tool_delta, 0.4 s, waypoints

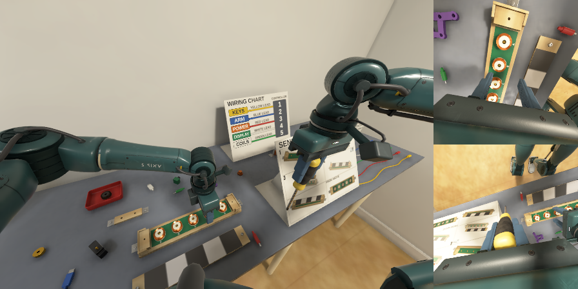R 208 253 244, -1 100 1, -93 -1 -36, 29. L -35 443 266, 0 100 0, 42 0 -91, 54. Base. Head -8 34. Camera 519, 0 56 83, 100 0 0

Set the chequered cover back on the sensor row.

R500500500500500500471 L434586487499500500526 B500500500 E500500
